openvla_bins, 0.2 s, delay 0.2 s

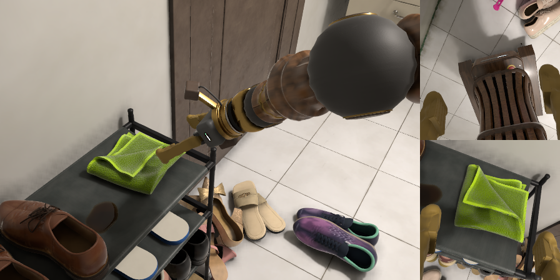R -58 -5 829, -71 25 66, 45 -57 69, 100. L 106 305 384, -3 76 65, -20 -64 74, 100. Camera 1203, 4 -76 -65

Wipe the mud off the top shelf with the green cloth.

128 128 128 128 128 128 255 128 137 136 128 128 128 255
